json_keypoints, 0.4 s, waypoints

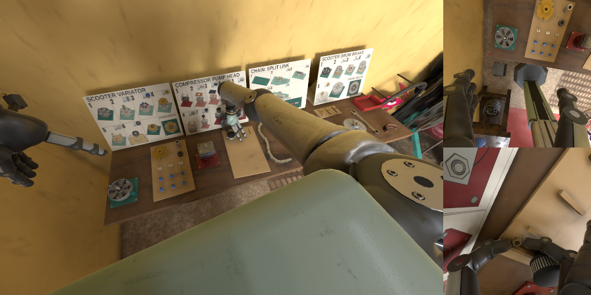R 641 -297 10, -13 8 -99, -87 -48 7, 19, tips 0 -19 129, 23 102 129, 0 17 130, -23 103 129. L 415 250 421, 0 0 -100, 0 -100 0, 126, tips 0 76 145, 23 -74 147, 0 -74 147, -23 -74 147. Base. Head -23 57. Camera 120 -27 736, 50 -21 -84, -39 -92 0
{"right": {"points": [655.8, -306.8, 128.6, 657.5, -287.6, 8.6, 623.8, -306.3, 11.3], "thumb": [0.0, -18.9, 128.7], "index": [23.0, 102.4, 129.2], "middle": [0.0, 17.4, 130.3], "ring": [-23.0, 102.8, 129.0]}, "left": {"points": [415.3, 250.2, 541.4, 414.8, 176.9, 421.5, 414.8, 323.0, 421.3], "thumb": [0.0, 75.7, 144.9], "index": [23.0, -74.0, 146.6], "middle": [0.0, -74.0, 146.6], "ring": [-23.0, -74.0, 146.6]}, "base": [0.0, 0.0, 0.000], "head": [-0.399, 0.992]}

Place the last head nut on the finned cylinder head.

{"right": {"points": [655.1, -307.9, 127.2, 656.9, -288.7, 7.2, 622.9, -307.5, 10.0], "thumb": [0.0, -19.1, 128.8], "index": [23.0, 102.0, 129.7], "middle": [0.0, 17.6, 130.3], "ring": [-23.0, 102.5, 129.5]}, "left": {"points": [415.4, 250.3, 541.4, 414.7, 177.0, 421.6, 414.8, 323.1, 421.3]}, "base": [0.0, -0.1, 0.000]}
